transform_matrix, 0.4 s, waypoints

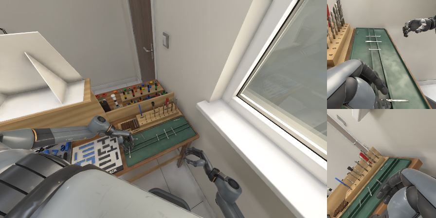R 363 -19 57, -9 98 -17, 99 6 -16, 30, tips 17 23 123, 26 70 125, 6 70 124, -15 70 121. L 301 313 24, -46 -44 -77, -79 60 13, 2, tips 17 -33 124, 25 -59 125, 6 -44 75, -13 -40 67. Base. Head 20 48. Camera 124 27 664, 63 23 -74, 34 -94 0
right matrix: 0.147 0.985 -0.085 0.363 0.186 0.057 0.981 -0.019 0.971 -0.160 -0.175 0.057; gripper: 0.030; thumb: 0.017 0.023 0.123; index: 0.026 0.070 0.125; middle: 0.006 0.070 0.124; ring: -0.015 0.070 0.121
left matrix: -0.408 -0.789 -0.460 0.301 -0.669 0.601 -0.437 0.313 0.621 0.130 -0.773 0.024; gripper: 0.002; thumb: 0.017 -0.033 0.124; index: 0.025 -0.059 0.125; middle: 0.006 -0.044 0.075; ring: -0.013 -0.040 0.067
base: 0.000 0.000 0.000
head: 0.352 0.838

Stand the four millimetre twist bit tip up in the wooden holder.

right matrix: 0.147 0.985 -0.085 0.364 0.186 0.057 0.981 -0.019 0.971 -0.161 -0.175 0.057; gripper: 0.031; thumb: 0.017 0.023 0.124; middle: 0.006 0.070 0.125
left matrix: -0.409 -0.789 -0.459 0.300 -0.670 0.601 -0.435 0.313 0.619 0.130 -0.774 0.015; thumb: 0.017 -0.032 0.123
